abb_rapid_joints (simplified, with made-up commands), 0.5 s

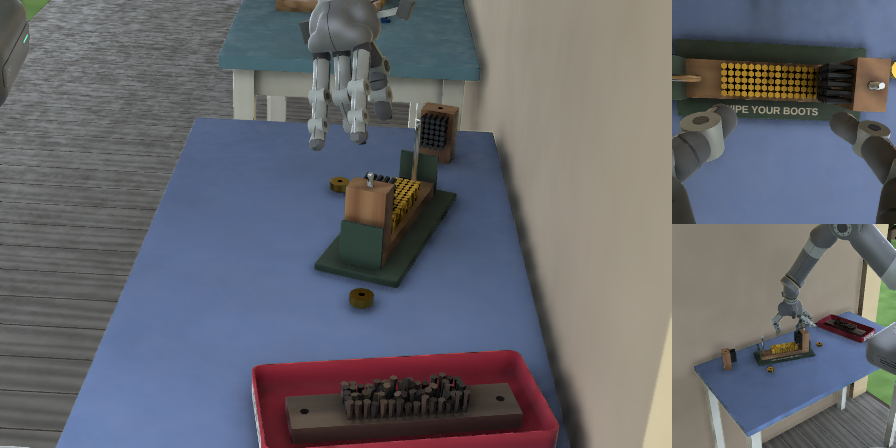R joints -41 38 -32 110 4 26 119, 632 84 183, 29 -18 -94, -46 -89 3, 76, tips 0 -51 176, 30 123 158, 0 49 178, -30 123 159. Torso joints 851. Camera 414 -1291 729, 11 88 -46, 99 -11 4
MoveAbsJ [-41.2,37.9,-32.0,110.4,3.8,26.5,118.5], v10, fine, tool0;
g_MoveTo 75.9;
Set_thumb [0.0,-50.6,175.7];
Set_index [30.3,123.3,158.1];
Set_middle [0.0,48.5,177.9];
Set_ring [-30.3,122.6,158.9];
Set_torso [850.6];

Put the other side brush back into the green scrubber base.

MoveAbsJ [-50.4,46.5,-35.1,95.6,2.7,37.5,125.3], v300, fine, tool0;
g_MoveTo 77.0;
Set_thumb [0.0,-51.1,175.7];
Set_index [30.3,124.7,157.4];
Set_middle [0.0,49.3,177.9];
Set_ring [-30.3,124.9,156.7];
